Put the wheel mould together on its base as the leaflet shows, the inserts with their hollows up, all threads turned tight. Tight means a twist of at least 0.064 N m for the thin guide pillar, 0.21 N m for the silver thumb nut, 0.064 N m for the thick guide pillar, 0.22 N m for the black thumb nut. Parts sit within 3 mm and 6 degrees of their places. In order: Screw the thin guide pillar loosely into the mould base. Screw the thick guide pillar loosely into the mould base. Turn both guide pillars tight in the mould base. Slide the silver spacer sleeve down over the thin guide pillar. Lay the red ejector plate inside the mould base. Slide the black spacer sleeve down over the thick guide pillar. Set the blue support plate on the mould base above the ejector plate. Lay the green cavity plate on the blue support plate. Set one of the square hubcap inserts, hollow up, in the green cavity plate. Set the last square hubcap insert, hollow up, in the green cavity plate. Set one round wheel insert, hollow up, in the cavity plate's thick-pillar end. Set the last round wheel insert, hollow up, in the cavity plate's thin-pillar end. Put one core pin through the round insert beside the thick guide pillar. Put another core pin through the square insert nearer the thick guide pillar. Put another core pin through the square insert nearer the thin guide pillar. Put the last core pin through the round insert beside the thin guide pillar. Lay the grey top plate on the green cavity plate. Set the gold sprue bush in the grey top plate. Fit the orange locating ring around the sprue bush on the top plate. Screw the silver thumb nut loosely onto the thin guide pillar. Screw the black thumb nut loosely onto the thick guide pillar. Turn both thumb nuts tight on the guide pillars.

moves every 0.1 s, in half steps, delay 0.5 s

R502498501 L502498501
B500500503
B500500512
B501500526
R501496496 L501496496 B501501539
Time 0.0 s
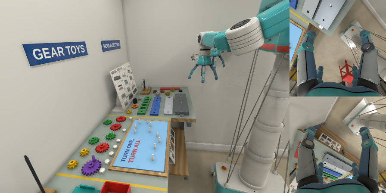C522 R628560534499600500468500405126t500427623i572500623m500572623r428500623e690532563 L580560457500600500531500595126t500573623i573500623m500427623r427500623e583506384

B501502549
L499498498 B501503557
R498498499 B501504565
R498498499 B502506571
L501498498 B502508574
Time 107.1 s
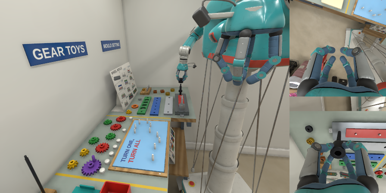C522 R563580526492599508418498443030t500478622i523500622m500522622r479500622e606498576 L545523321500600500423500564022t500518623i518500623m500483623r483500623e607464283

Ri466503477r534503477
Ri466503477r534503477
R502498501499500498500i466503477r534503477
R502502501498502493500i466503477r534503477
R499508502i466503477m501465476r534503477
R499512502499500498500i466503477r534503477
R500512500i466503477r534503477
R502510501i466503477r534503477
R502508501i465503477r534503477
Ri465503477r534503477
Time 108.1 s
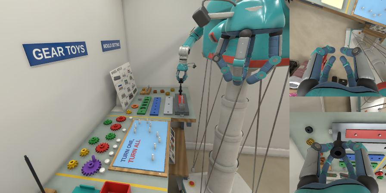C522 R563581526494600507418499443030t500478622i523500622m500522622r479500622e605498576 L545523321500600500423500564022t500518623i518500623m500483623r483500623e607464283

Ri465503477m501465476r534503477
R500496500i466503477m501465476r534503477
Ri466503477m501465476r534503477
Ri465503477m501465476r534503477
Ri465503477m501465476r534503477
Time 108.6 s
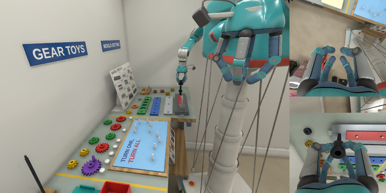C522 R563584527495600507418500443030t500478622i523500622m500522622r479500622e606501575 L545523321500600500423500564022t500518623i518500623m500483623r483500623e607464283

R500504500i465503477m501465476r534503477
R500520500i465503477m501465476r534504477
R501530498i465504477m501465476r534504477
R501534498i465504477m501465476r534504477
R502536499i466504477m501465476r534504477
R502536499i466504477m501465476r534504477
R502536499i466504477m501465476r534504477
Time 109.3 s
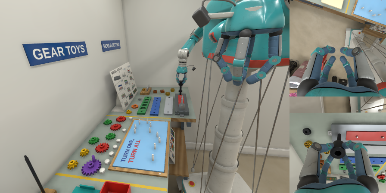C522 R563586526495600507418500443030t500478622i523500622m500522622r479500622e606501575 L545523321500600500423500564022t500518623i518500623m500483623r483500623e607464283

R502536499i466504477m501465476r534504477
R501534498i466504476r534504477
R501532498i466504476r534504477
R502528499i466504476r534504477
R502520499i466504477r534504477
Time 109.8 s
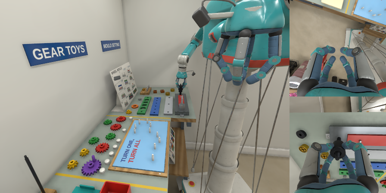C522 R563598527495600507418500443030t500478622i523500622m500522622r479500622e607511572 L545523321500600500423500564022t500518623i518500623m500483623r483500623e607464283

R501510498i466504477r534504477
Ri466504477r534504477
Ri466504477r534504477
Ri466504477r534504477
Ri466504477r534504477
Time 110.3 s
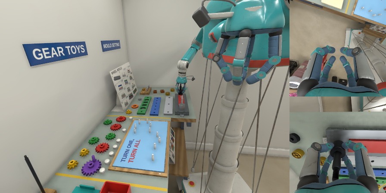C522 R563606527495600507418500443030t500478622i523500622m500522622r479500622e608517569 L545523321500600500423500564022t500518623i518500623m500483623r483500623e607464283

Ri466504477r534504477
Ri466504477m501464475r534504477
Ri466504477r534504477
Ri466504477r534504477
Rt500514493i481502491m500480490r519502491
R502496499500502500500t500501500i499500500m500499500r501500500
Rt500499500i501500500m500501500r499500500
R502498499500500500500t500498500i502500500m500502500r498500500
R500484500500498500500t500497499i503500499m500503499r498500499
R500460500t500492500i508500500m500508500r492500500
R501438502t500484501i516500501m500516501r482500500
R501424502t500478501i523500501m500523501r476500501
R494420498t500478500i522500500m500522500r477500500
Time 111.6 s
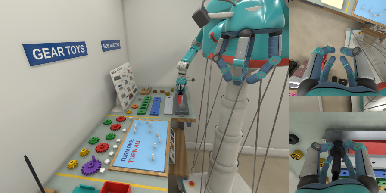C522 R563607526495600507417500444035t500476623i524500623m500524623r476500623e608517569 L545523321500600500423500564022t500518623i518500623m500483623r483500623e607464283

R482422491498500499500i515500500
R457440475497500497500m500508500
R426468460495498496500i504500500m500504500
R407492448493498496500r499500500
R401506447493498496500
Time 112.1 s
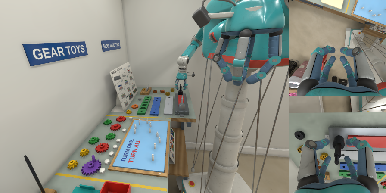C522 R563593526495600507418500443073t500456624i543500624m500543624r456500624e606507574 L545523321500600500423500564022t500518623i518500623m500483623r483500623e607464283

R405518446493498496500
R409532447
R414548450
R422560455500498500500
R425564458
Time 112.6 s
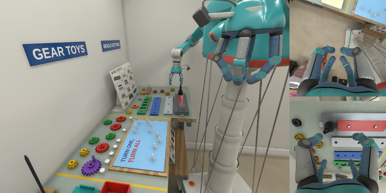C522 R549583518497600503418500443095t500446623i554500623m500554623r446500623e595512571 L545523321500600500423500564022t500518623i518500623m500483623r483500623e607463283

R431564459
R441554466
R455540475
R475522486
R489506495
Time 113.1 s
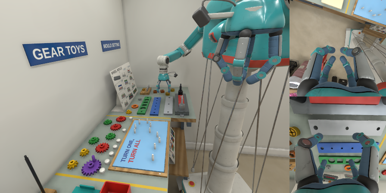C522 R522596503500600500419500441095t500446623i555500623m500554623r445500623e572530551 L545523321500600500423500564022t500518623i518500623m500483623r483500623e607463283

R500498500
hold
R502498501
hold
hold
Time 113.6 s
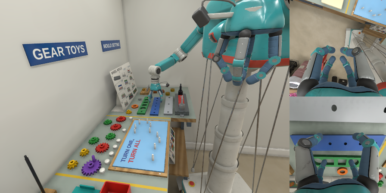C522 R510607496500600500419500441095t500446623i555500623m500554623r445500623e564535540 L545523321500600500423500564022t500518623i518500623m500483623r483500623e607463283

R502514501
R503528503499500502500
R503536503
R501536502
R500530500
R501524498
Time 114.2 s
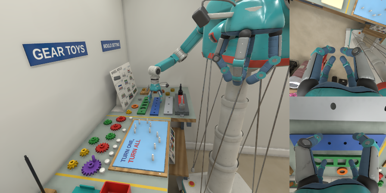C522 R510609496500600500419500441095t500446623i555500623m500554623r445500623e564535540 L545523321500600500423500564022t500518623i518500623m500483623r483500623e607464283

R500512500
hold
hold
hold
Rt500506500i496500500m500495500r505500500
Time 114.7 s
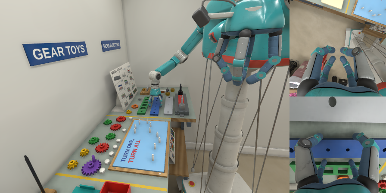C522 R510617496499600500419499441095t500446623i555500623m500554623r445500623e565538537 L545523321500600500423500564022t500518623i518500623m500483623r483500623e607464283

R502498501
Ri496500500m500495500r505500500
Rt500497500i496500500m500495500r505500500
Ri496500500m500495500r505500500
Ri496500500m500495500r505500500
Rt500506500i491500499m500491499r509500499
Rt500520499i474500496m500475496r525500496
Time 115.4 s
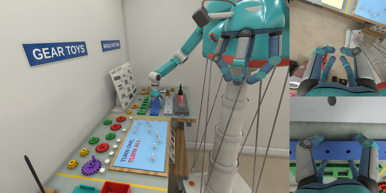C522 R510619497499600500419499441086t500450623i551500623m500550623r450500623e565538536 L545523321500600500423500564022t500518623i518500623m500483623r483500623e607464283

Rt500530495i459500489m500461488r539500488
Rt500530493i456500486m500458485r542500485
hold
R501492498t500528493
R501472498
R502446501
R510418501
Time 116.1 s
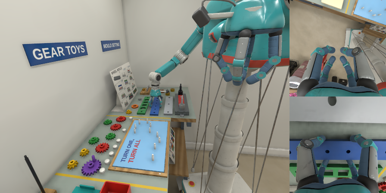C522 R510619497499600500419499441078t500453623i547500623m500544623r456500623e565538536 L545523321500600500423500564022t500518623i518500623m500483623r483500623e607464283

R527400500
R557412498
R586434498
R602446498500502500500e551484548
R602446498
R603448496
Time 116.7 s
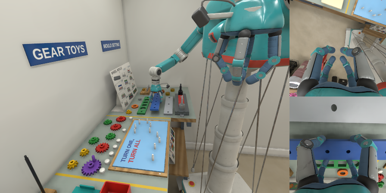C522 R512606496499600500419499441078t500453623i547500623m500544623r456500623e566535541 L545523321500600500423500564022t500518623i518500623m500483623r483500623e607464283

R601448496500502500500
R597450495
R587454496i458501485r541501485
R561474499499500498500i458501485r541501485
R534494499i458502485r541501485
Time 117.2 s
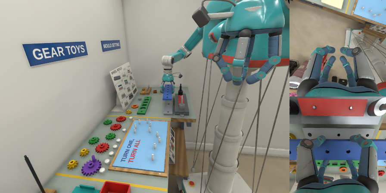C522 R538589496498600500418499442078t500453623i547500623m500544623r456500623e580530556 L545523321500600500423500564022t500518623i518500623m500483623r483500623e607464283

R511506497i458502486r540502485
R502508499i458502486r540502485
R500508500i458502486r540502485
R502506501i458502486r540502485
Ri458502486r540502485
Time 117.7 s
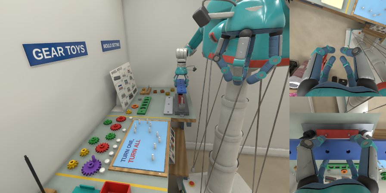C522 R557581496499600500418499443078t500453623i547500623m500544623r456500623e589527561 L545523321500600500423500564022t500518623i518500623m500483623r483500623e607464283

R501496498i458502486r540502485
Ri458502486r540502485
Ri458502486r540502485
Ri458502486r540502485
Ri458502486r540502485
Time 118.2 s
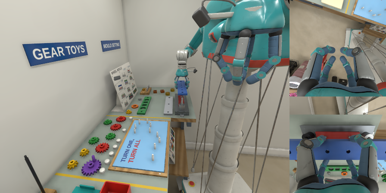C522 R557585496499600500418499443078t500453623i547500623m500544623r456500623e590528560 L545523321500600500423500564022t500518623i518500623m500483623r483500623e607464283

Ri458503486r540503485
Ri458503486r540503485
R502496501i458503486r540503485
R501502502i458503486r540503485
R501510502i458503485r540503485
R501512502i458503485r540503485
R502514501i458503486r540503485
R500520500i458503486r540503485
R500530500i458503485r540503485
R502534501i458503485r540503485
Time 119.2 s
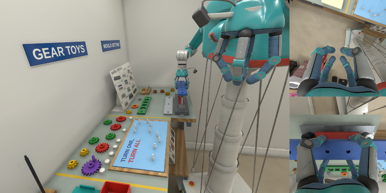C522 R557586496499600500418499443078t500453623i547500623m500544623r456500623e591528560 L545523321500600500423500564022t500518623i518500623m500483623r483500623e607464283

R502534499i458503486r541503485
R502534499i458504485r540504485
R500532500i458504485r540504485
R500522500i458504486r540504486
R500514500i458504486r540504486
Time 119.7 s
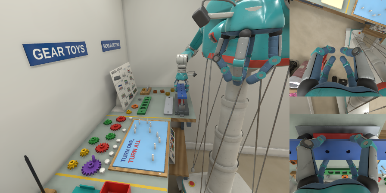C522 R557593496499600500418499443078t500453623i547500623m500544623r456500623e593530559 L545523321500600500423500564022t500518623i518500623m500483623r483500623e607464283

R502504501i458504486r540504485
Ri458504486r540504485
Ri458504486r540504486
Ri458504486r540504485
Ri458504486r540504485
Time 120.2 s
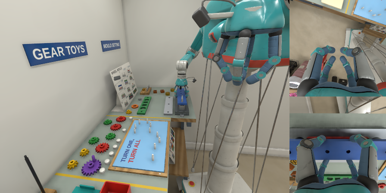C522 R557602496499600500418499443078t500453623i547500623m500544623r456500623e594533557 L545523321500600500423500564022t500518623i518500623m500483623r483500623e607464283

Ri458504486r540504485
Ri458504486r540504485
Ri458504486r540504486
R500498500t500521496i467502492m500468491r531502491
R500498500500502500500t500507500i488501499m500488499r511501499
Rt500499500i501500500m500501500r499500500
Rt500498500i502500500m500502500r498500500
R502494501t500498500i502500500m500503500r498500500
R500476500500500500500t500497500i503500500m500503500r497500500
R494460500t500493500i507500500m500509500r490500500
R460466503t500494500i506500500
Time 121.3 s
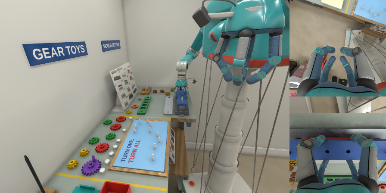C522 R557603496499600500418499443082t500451623i549500623m500546623r454500623e594533557 L545523321500600500423500564022t500518623i518500623m500483623r483500623e607464283

R423484507t500497500i503500500m500505500r494500500
R402496509r499500500
R398502508t500501500
R398504508500498500500
R400506509
R400512509
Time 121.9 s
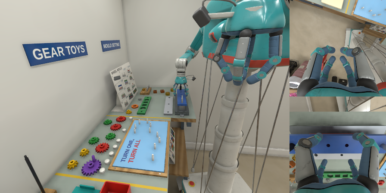C522 R551597496499600500418499443098t500444623i556500623m500555623r444500623e588531557 L545523321500600500423500564022t500518623i518500623m500483623r483500623e607464283

R400516509
R399520511
R402522509
R406524508
R414522509
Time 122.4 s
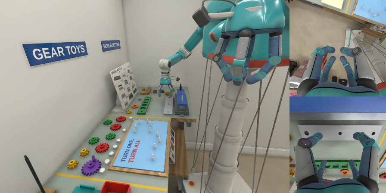C522 R524598499500600500418499443097t500444623i556500623m500555623r444500623e571531549 L545523321500600500423500564022t500518623i518500623m500483623r483500623e607463283

R433518508
R457510506
R480504503
hold
hold
